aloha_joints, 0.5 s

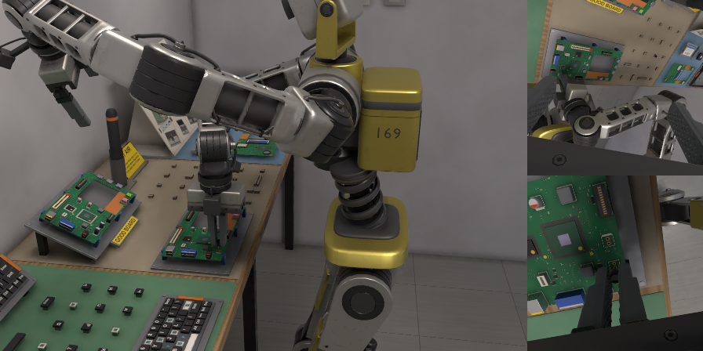R joints 71 -2 -93 104 -109 92 16, 268 91 910, 0 0 -100, -100 0 0, 9. L joints 126 43 -109 73 -36 91 -139, 475 180 1243, -9 -54 -83, 16 -83 53, 110. Torso joints 460. Base. Camera -37 1197 1569, 17 -90 -41, -98 -18 -2
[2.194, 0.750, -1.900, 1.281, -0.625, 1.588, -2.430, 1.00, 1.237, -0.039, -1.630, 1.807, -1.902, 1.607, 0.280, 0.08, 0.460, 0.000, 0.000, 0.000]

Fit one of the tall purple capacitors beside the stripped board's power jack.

[2.195, 0.750, -1.900, 1.281, -0.625, 1.588, -2.430, 1.00, 1.215, -0.036, -1.659, 1.790, -1.931, 1.579, 0.271, 0.05, 0.460, 0.000, 0.000, 0.000]
